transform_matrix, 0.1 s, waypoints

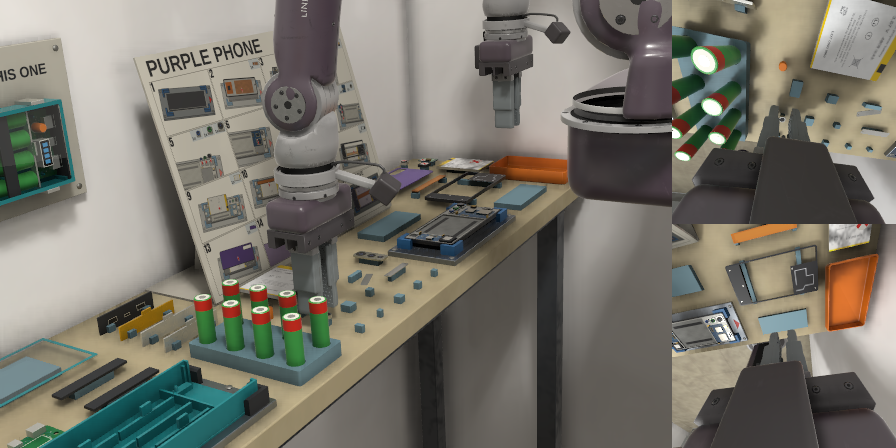R 370 -256 127, -1 0 -100, 0 -100 0, 12. L 376 264 29, 0 0 -100, 0 -100 0, 17. Base. Camera -137 954 394, 54 -78 -31, -83 -55 -7
right matrix: 1.000 -0.004 -0.006 0.370 -0.004 -1.000 0.002 -0.256 -0.006 -0.002 -1.000 0.127; gripper: 0.012
left matrix: 1.000 0.005 0.002 0.376 0.005 -1.000 -0.002 0.264 0.002 0.002 -1.000 0.029; gripper: 0.017
base: 0.000 0.000 0.000

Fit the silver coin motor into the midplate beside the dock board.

right matrix: 1.000 -0.018 -0.004 0.370 -0.018 -1.000 -0.003 -0.256 -0.004 0.003 -1.000 0.127
left matrix: 1.000 0.011 0.003 0.376 0.011 -1.000 -0.001 0.264 0.003 0.001 -1.000 0.024
